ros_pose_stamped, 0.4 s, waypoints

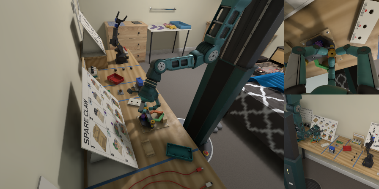R 459 -13 57, -1 0 -100, -88 -47 1, 22, tips 0 -21 136, 18 10 137, -15 8 136. Base. Camera 724 394 565, -38 -67 -64, -89 46 5
pose: {position: {x: 0.4589, y: -0.0126, z: 0.0567}, orientation: {x: 0.856, y: -0.517, z: -0.006, w: 0.004}}
gripper: {position: 0.0222}
thumb: {thumb_x: 0.0000, thumb_y: -0.0206, thumb_z: 0.1360}
index: {index_x: 0.0180, index_y: 0.0104, index_z: 0.1365}
middle: {middle_x: -0.0145, middle_y: 0.0084, middle_z: 0.1357}
base: {forward: 0.0000, left: 0.0000, turn_left: 0.000}

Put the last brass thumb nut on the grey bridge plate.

pose: {position: {x: 0.4604, y: -0.0135, z: 0.0576}, orientation: {x: 0.983, y: -0.186, z: -0.006, w: 0.001}}
gripper: {position: 0.0231}
thumb: {thumb_x: 0.0000, thumb_y: -0.0208, thumb_z: 0.1359}
index: {index_x: 0.0176, index_y: 0.0103, index_z: 0.1360}
middle: {middle_x: -0.0151, middle_y: 0.0086, middle_z: 0.1358}
base: {forward: 0.0001, left: 0.0000, turn_left: -0.001}
